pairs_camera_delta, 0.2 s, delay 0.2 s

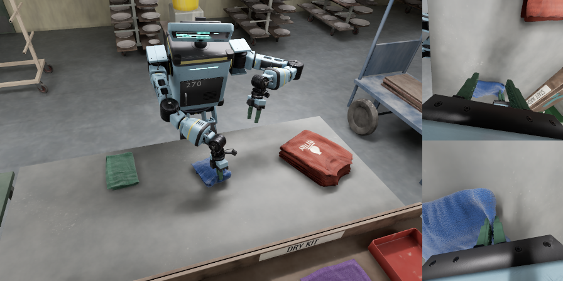R 47 191 1517, 8 86 51, 47 42 -78, 6. L 234 -122 1617, -13 92 36, 46 38 -81, 60. Base. Camera 2004, 3 -75 -66

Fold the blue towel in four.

R: position x=+0 y=+0 z=+0 rotation rx=-0.2 ry=+0.1 rz=-0.1 grip=+15 | base forward=+0 left=+0 turn_left=+0.0
